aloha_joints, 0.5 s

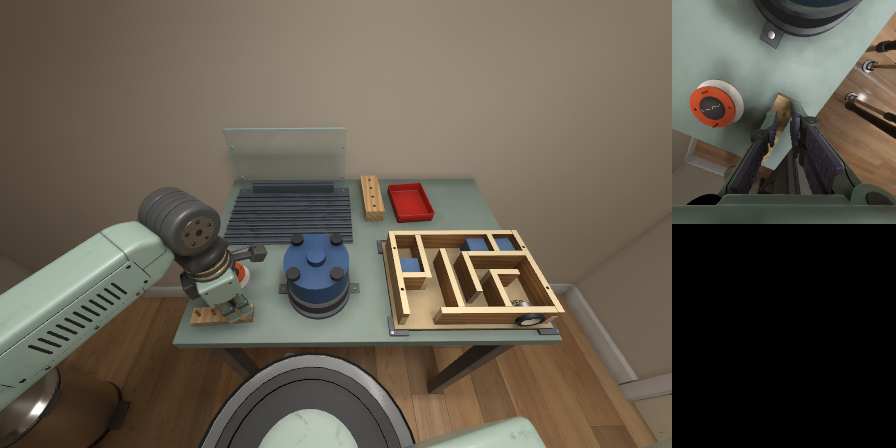R joints -96 97 79 143 77 91 26, 491 116 52, -1 0 -100, -96 -29 1, 16. Torso joints 616. Base. Head -14 49. Camera 232 -19 543, 64 -16 -75, -24 -97 0
[-1.675, 1.685, 1.380, 2.489, 1.344, 1.597, 0.447, 0.13, 0.616, 0.000, 0.000, 0.000, -0.240, 0.850]

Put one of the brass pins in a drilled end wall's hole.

[-1.674, 1.677, 1.404, 2.494, 1.369, 1.588, 0.445, 0.00, 0.616, 0.000, 0.000, 0.000, -0.239, 0.850]
